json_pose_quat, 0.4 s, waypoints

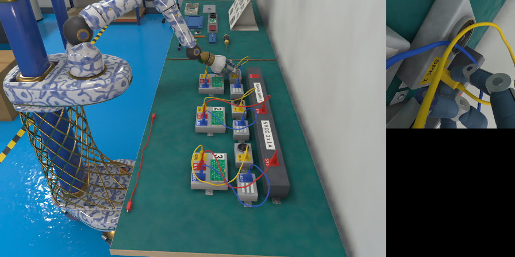R 702 238 53, 82 23 -53, 53 4 85, 18, tips 0 28 102, 13 0 144, -9 1 143. Base. Camera 570 -1177 780, -5 79 -61, 100 5 -2
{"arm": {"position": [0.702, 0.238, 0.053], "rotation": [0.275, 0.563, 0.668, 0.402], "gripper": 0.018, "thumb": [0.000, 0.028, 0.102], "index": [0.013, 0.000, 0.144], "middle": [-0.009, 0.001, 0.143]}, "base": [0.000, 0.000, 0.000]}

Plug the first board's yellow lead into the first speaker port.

{"arm": {"position": [0.702, 0.238, 0.049], "rotation": [0.274, 0.563, 0.669, 0.400], "gripper": 0.027, "thumb": [0.000, 0.029, 0.102], "index": [0.022, 0.007, 0.144], "middle": [-0.018, 0.006, 0.142]}}
